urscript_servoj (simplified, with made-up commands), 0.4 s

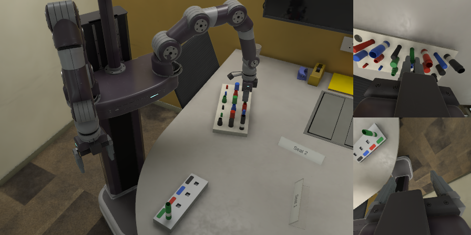R joints 15 5 25 119 0 31 -15, 342 -262 318, 0 0 -100, 0 -100 0, 94. L joints 76 54 21 88 0 18 -29, 158 584 109, 0 0 -100, 72 -69 0, 12. Torso joints 806. Base. Camera 1148 -443 1184, -64 40 -65, 54 84 -1
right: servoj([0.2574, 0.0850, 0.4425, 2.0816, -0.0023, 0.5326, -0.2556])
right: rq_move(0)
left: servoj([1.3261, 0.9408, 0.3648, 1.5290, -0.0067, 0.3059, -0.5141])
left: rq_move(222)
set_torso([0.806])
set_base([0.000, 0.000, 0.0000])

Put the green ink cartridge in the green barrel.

right: servoj([0.2589, 0.0856, 0.4427, 2.0811, -0.0015, 0.5324, -0.2577])
left: servoj([1.3217, 0.8170, 0.3503, 1.6049, -0.0064, 0.3686, -0.5104])
left: rq_move(255)
set_base([0.000, 0.000, -0.0001])
